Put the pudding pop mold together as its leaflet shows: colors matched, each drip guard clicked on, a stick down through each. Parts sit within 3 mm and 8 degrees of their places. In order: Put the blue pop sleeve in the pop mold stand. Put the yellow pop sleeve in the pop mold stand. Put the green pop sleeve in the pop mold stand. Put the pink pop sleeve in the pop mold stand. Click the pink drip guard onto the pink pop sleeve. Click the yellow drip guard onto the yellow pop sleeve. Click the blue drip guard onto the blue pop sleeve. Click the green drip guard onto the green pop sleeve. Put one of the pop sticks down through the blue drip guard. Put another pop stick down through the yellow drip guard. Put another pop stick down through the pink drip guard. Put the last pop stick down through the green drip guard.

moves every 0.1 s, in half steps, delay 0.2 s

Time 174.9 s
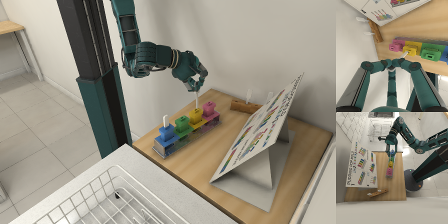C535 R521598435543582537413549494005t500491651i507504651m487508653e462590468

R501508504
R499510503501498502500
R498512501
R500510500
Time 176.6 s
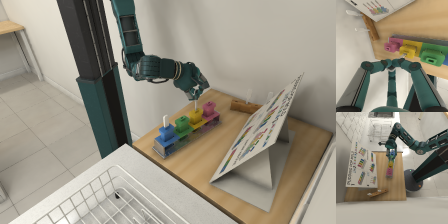C535 R521610436540582540412547492005t500491651i507504651m487508653e461592471

R500532500
R500524500
R500512500
hold
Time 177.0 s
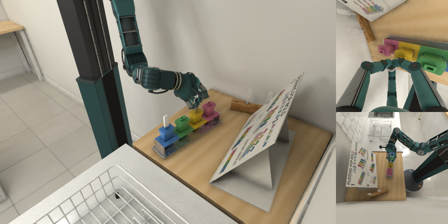C535 R522618436540582540412547492005t500491651i507504651m487508653e461592472

hold
Rt500504497i492495495m513492492
Rt500497499i500500498m506497495
Rt500489501i509505501m497502498
Rt500487502i512507502m494503500
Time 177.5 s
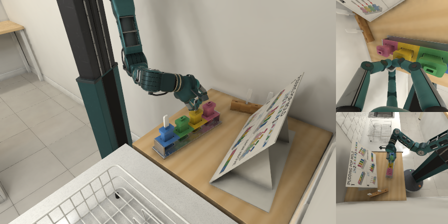C535 R522619436540582540412547492005t500491650i507504651m486508653e461593472

Rt500488503i513508503m494503501
Rt500495501i508504501
Rt500499500i503501500
hold
